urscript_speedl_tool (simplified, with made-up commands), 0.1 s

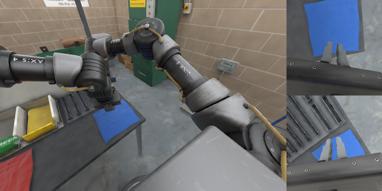R -233 402 516, -11 94 33, 95 0 31, 13. L -173 401 331, -11 94 33, 95 0 32, 13. Base. Head -32 43. Camera 564, 0 68 73, 100 0 0

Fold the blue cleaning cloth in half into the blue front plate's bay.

right: speedl(in_tool([-0.002, -0.007, -0.001, 0.02, 0.00, -0.04]), a=5)
right: rq_move(225)
left: speedl(in_tool([0.000, 0.000, 0.000, 0.00, 0.00, 0.00]), a=5)
left: rq_move(224)
set_base([-0.004, 0.000, -0.11])
set_head([0.00, 0.00])
